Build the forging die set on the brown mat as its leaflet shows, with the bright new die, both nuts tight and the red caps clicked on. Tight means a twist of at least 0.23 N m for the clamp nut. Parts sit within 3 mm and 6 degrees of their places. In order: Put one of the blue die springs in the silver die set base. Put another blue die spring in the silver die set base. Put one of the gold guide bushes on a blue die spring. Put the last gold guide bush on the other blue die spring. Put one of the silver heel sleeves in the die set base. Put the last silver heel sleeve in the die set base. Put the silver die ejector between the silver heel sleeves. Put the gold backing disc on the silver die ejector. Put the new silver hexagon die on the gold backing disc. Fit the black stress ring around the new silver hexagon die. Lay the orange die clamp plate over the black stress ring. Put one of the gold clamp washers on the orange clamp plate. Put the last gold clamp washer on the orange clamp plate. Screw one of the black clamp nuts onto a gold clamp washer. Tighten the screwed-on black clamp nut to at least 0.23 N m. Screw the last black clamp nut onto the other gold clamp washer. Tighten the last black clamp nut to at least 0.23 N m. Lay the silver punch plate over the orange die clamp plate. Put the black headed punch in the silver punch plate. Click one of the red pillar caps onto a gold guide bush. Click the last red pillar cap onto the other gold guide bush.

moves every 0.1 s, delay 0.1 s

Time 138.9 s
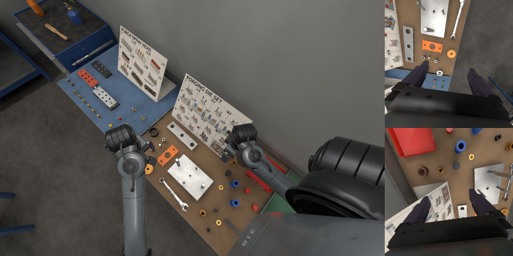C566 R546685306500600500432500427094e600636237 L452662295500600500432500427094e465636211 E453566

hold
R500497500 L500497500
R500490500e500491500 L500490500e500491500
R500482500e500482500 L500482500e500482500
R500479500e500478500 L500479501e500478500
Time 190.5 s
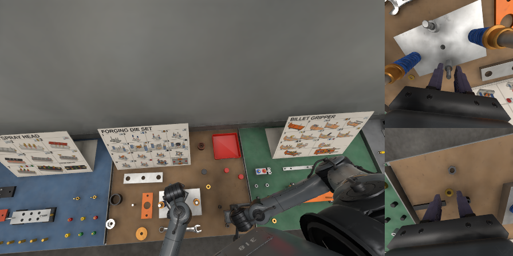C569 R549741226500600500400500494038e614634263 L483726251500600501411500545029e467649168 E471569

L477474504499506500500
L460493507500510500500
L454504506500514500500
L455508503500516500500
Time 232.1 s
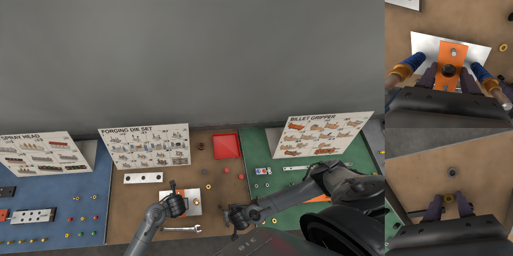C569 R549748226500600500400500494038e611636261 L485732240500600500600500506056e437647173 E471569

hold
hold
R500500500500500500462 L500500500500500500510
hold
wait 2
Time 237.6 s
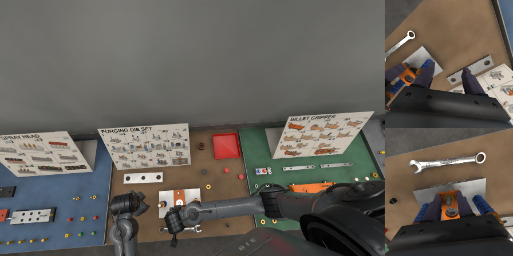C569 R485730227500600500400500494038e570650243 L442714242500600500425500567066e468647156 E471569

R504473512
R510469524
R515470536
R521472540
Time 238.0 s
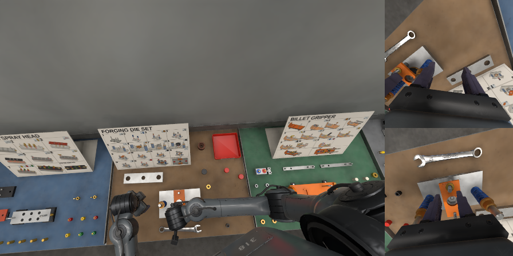C569 R488719235500600500400500494038e578650239 L442714242500600500425500567066e468647156 E471569

R526479538
R529503533
R530527527
R532538522e521495515
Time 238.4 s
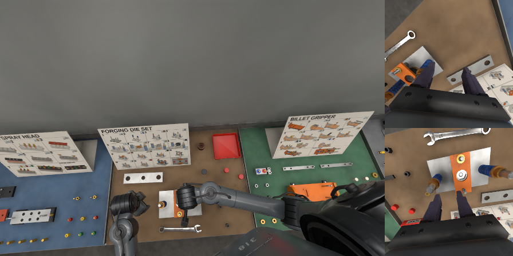C569 R499715250500600500400500494038e588648236 L442714242500600500425500567066e468647156 E471569

R534539519
R535539516
R536537511
R531530506
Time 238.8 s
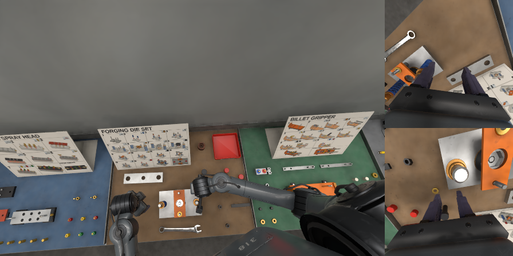C569 R515733258500600500400500494038e598645243 L442714242500600500425500567066e468647156 E471569

R524522503
R512511501
R504503501
hold
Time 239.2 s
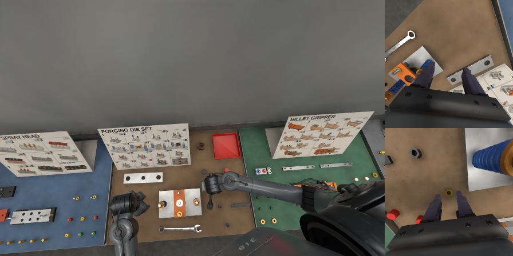C569 R523741259500600500400500494038e601644245 L442714242500600500425500567066e468647156 E471569

hold
R500508500
R499515500
R499517500
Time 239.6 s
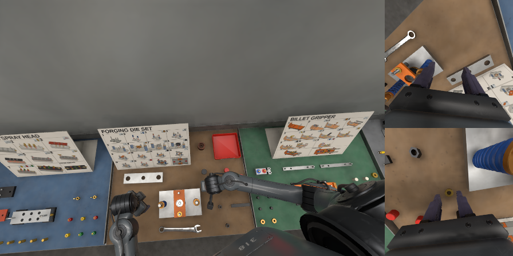C569 R523743259500600500400500494038e600644246 L442714242500600500425500567066e468647156 E471569

R499514500
R500508501
hold
R500500500
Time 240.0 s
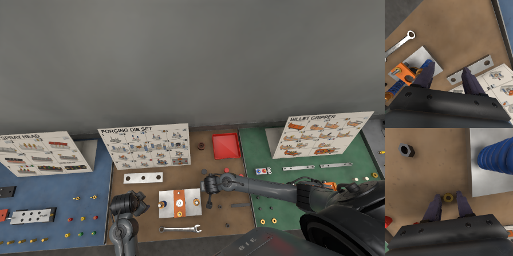C569 R523748259500600500400500494038e598645246 L442714242500600500425500567066e468647156 E471569

hold
R500500500500500500462
hold
hold
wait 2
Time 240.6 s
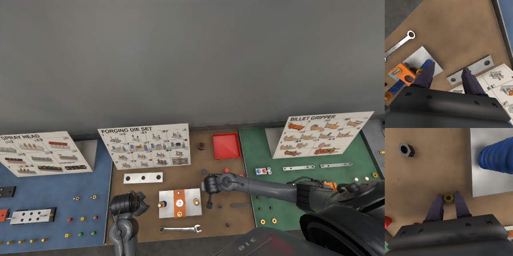C569 R523748259500600500400500494023e598645246 L442714242500600500425500567066e468647156 E471569

hold
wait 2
R499487499e505498501
R496474499
R487468498
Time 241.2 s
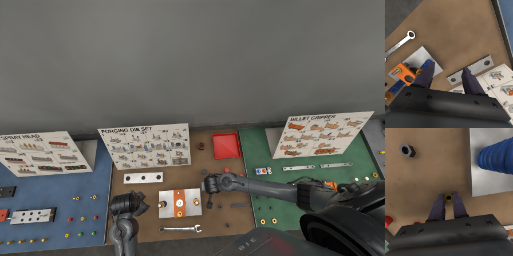C569 R522744259500600500400500494022e600644246 L442714242500600500425500567066e468647156 E471569

R476467494
R466471492 L499500499
R461476492
R458478492
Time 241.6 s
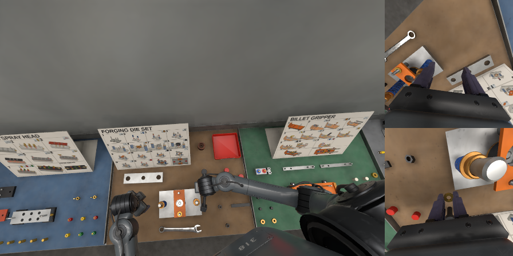C569 R511731257500600500400500494022e592647241 L442714242500600500425500567066e468647156 E471569

R458479492
R459482492
R460485492
R467491493
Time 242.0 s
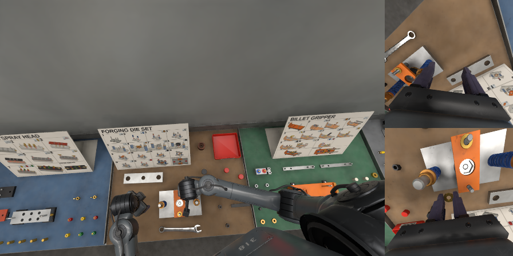C569 R493722253500600500400500494022e577650240 L442714242500600500425500567066e468647156 E471569

R475496495
R487499497
R496499499
hold
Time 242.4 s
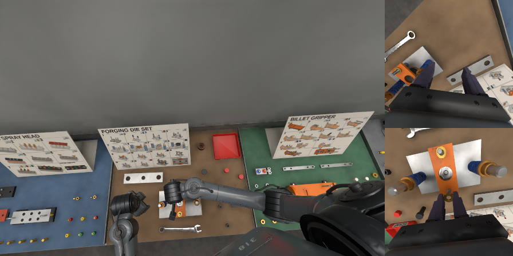C569 R484720251500600500400500494022e571650241 L442714242500600500425500567066e468647156 E471569

hold
hold
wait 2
R500506499
R500512499
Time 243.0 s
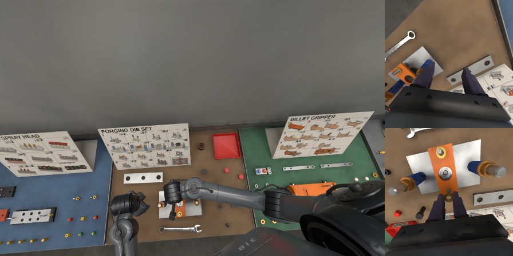C569 R484721251500600500400500494022e571650241 L442714242500600500425500567066e468647156 E471569

R500514500
R500514501
R500516500
R500516500e496500508
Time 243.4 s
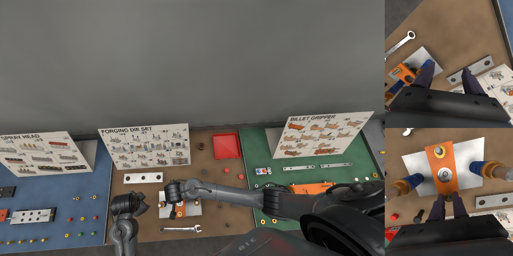C569 R484727251500600500400500494022e570650243 L442714242500600500425500567066e468647156 E471569

R500509500e497500507
R500503500
hold
hold
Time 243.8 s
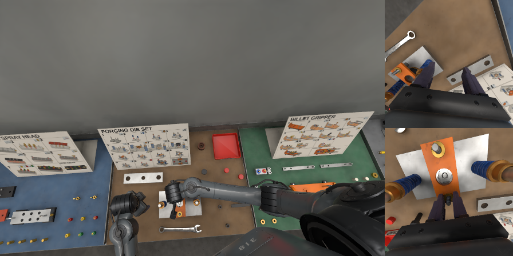C569 R484730251500600500400500494022e569650245 L442714242500600500425500567066e468647156 E471569

R500500499500500500511 L500500500500500500465
hold
hold
R500500500
hold
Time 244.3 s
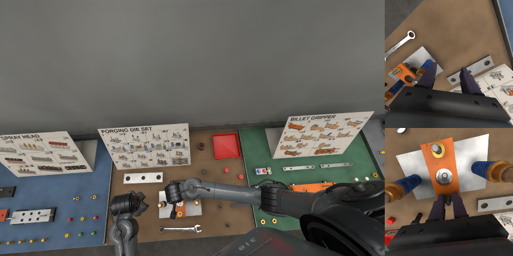C569 R484730251500600500400500494032e569650245 L442714242500600500425500567041e468647156 E471569

R500497500
R501485500
R504472501 L502499499
R518471503 L513494494
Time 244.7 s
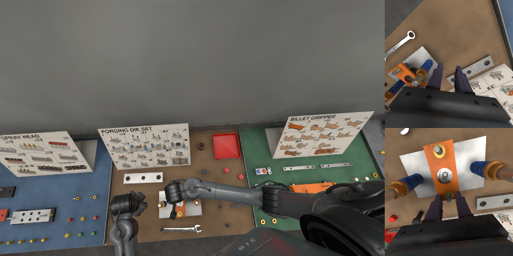C569 R484724251500600500400500494033e572650243 L442714242500600500425500567031e468647156 E471569

R534478505 L526488489500501500500
R547488506 L539486485500503500500
R551495508 L544487485500503500500
R552498509 L547492486500503500500
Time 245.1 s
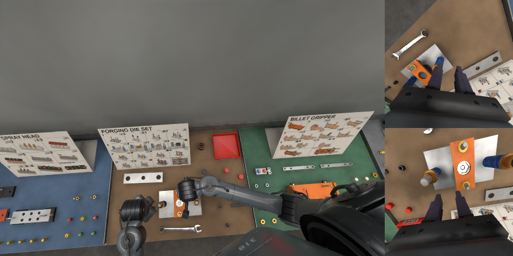C569 R502717254500600500400500494033e589648235 L457708236500600500427500569031e463643146 E471569

R552498509 L550499487500504499500
R552498509 L551504488500505499500
R552498509 L552508491500505499500
R552498509e532481478 L551511494500505500500
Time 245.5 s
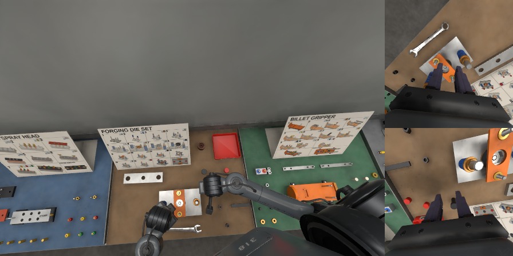C569 R525716258500600500400500494033e606641227 L479709230500600500432500573031e448642146 E471569

R553498509e528480478 L551512496500505500500
R552498509e525479477 L550512498500505499500
R552498508e521478478 L551514500500505499500
R552498508e519479480 L550517502500505499500
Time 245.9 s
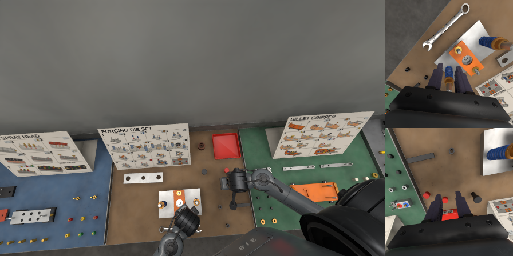C569 R548718262500600500400500494033e617634217 L501718229500600500438500578031e443649161 E471569

R550498509e517480485 L548521504500504499500
R541498507e515484491 L545525505500503500500
R530499505e512488497 L543528507500503500500
R516500503e506493499 L541530508500503499500
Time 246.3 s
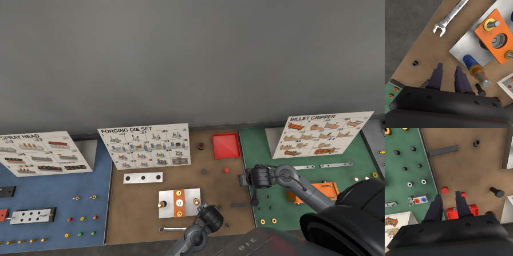C569 R567714264500600500400500494033e624624211 L522726230499600500442500582031e454650175 E471569

Re501498500 L539529508500503499500
R500500499 L531524508
L524518506
L513509503
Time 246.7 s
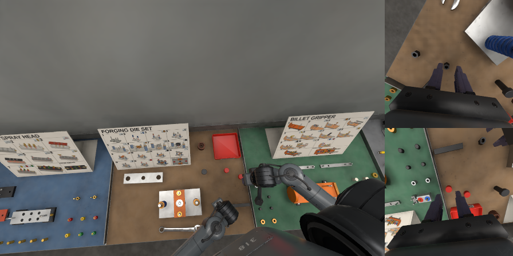C569 R568714264500600500400500494033e625624211 L536737233500600500444500583031e467650184 E471569

hold
hold
L499500500500501500500
L500500500500500500500
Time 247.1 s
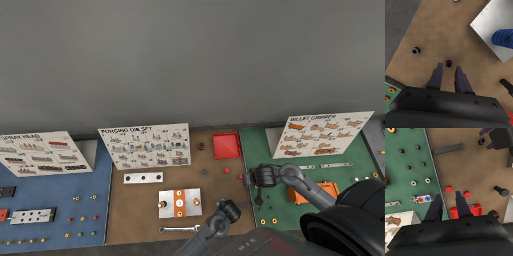C569 R568714264500600500400500494033e625624211 L537738234500600500445500583031e468650184 E471569

L500503500500496500500
L500506500500493500500
L500510501500491500500
L501514501500490500500
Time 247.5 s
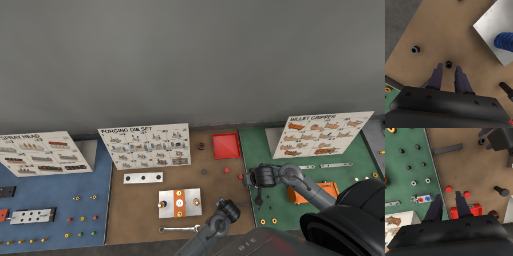C569 R568714264500600500400500494033e625624211 L537740234500600500438500578031e470650184 E471569

L501517500
L500518500500498500500
L499512500
hold
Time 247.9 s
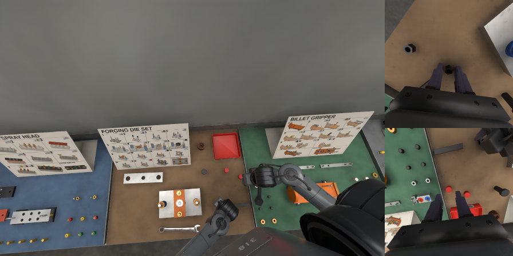C569 R568714264500600500400500494033e625624211 L537747234500600500433500574031e474649186 E471569

hold
L500500500500500500469
hold
hold
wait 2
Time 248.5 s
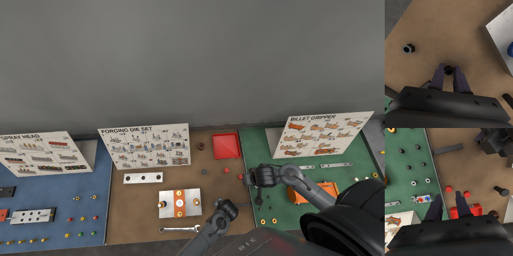C569 R568714264500600500400500494033e625624211 L537747234500600500433500574017e474649186 E471569

hold
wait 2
R500500500500500500497 L497486503500498500500
L494473507500495500500
L484469515500487500500
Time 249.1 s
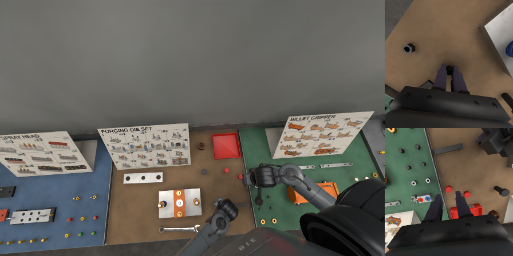C569 R568714264500600500400500494033e625624211 L536743235500600500431500573016e471650184 E471569

R499501498500499500500 L476471523500477500500
R494505489500494500500 L471476525500470500500
R490510478500488500500 L471481522500466501500
R486515468500479500500 L472485517500465501500
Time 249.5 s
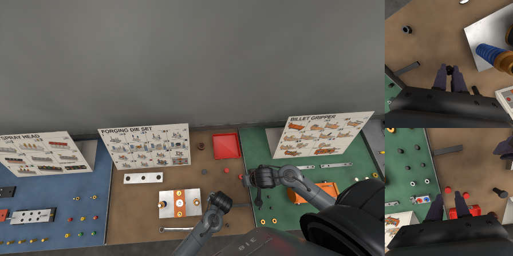C569 R566716261500600500401500488030e629621214 L526731244501600500410501543016e467650180 E471569

R484517462500472500500 L473488515500465500500
R484517461500469500500 L473490513500466500500
R485516462500468501500 L473491510500465501500
R485515463500467501500 L473492508500465501500
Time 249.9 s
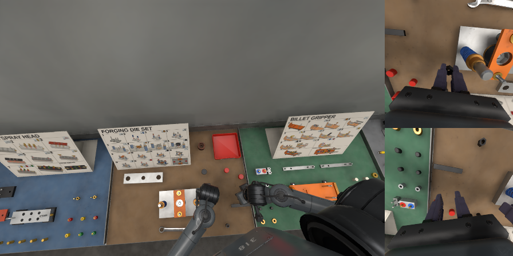C569 R559723245500600500414500448030e634620232 L514726251501600500400501491016e466650178 E471569

R486516463500466500500 L472492506500466500500
R485516462500466500500 L470492504500466500500
R484516461500467500500 L467493502500465501500
R484517460500469500500 L464492499500466501500
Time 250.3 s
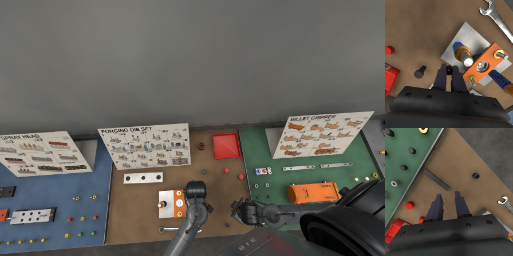C569 R553730229500600500451500413030e626628242 L501722253501600500419500441016e465650175 E471569

R483517461499472500500 L462492497500468500500
R486513467499480500500 L466495495500475500500
R490509476500488500500 L474498495500483501500
R496505487500494500500 L486499497500491501500
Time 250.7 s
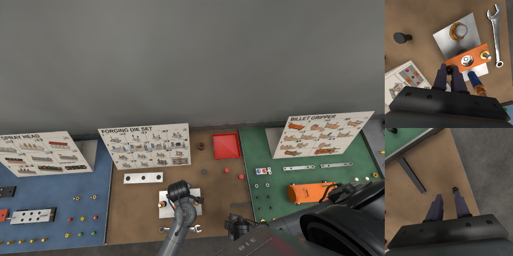C569 R546737214500600500485500401030e616636243 L486720252500600500451500413016e463650170 E471569

L495500499
hold
R500500500
hold
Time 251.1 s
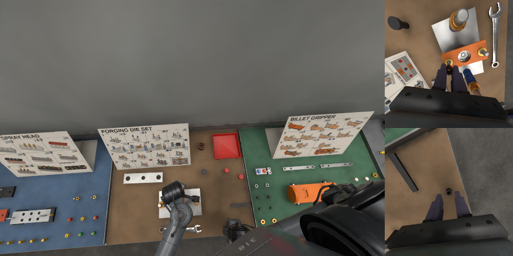C569 R545738212500600500488500401030e615637243 L483720251500600500456500410016e463650170 E471569

hold
hold
hold
L501505500e510499501
L501510500e516499500
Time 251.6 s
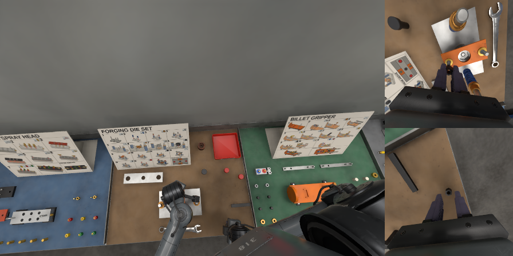C569 R545738212500600500488500401030e615637243 L483720251500600500455500410016e465650170 E471569

L502511501e514499500
L499510501e510499499
L499511500e510499499
L500511500
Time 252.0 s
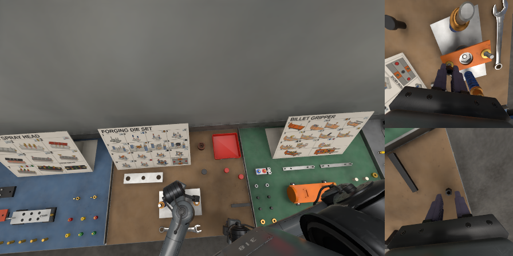C569 R545738212500600500488500401030e615637243 L484726251500600500455500411016e470649170 E471569

L500507500
hold
L500501500
hold
L500501500500504500500
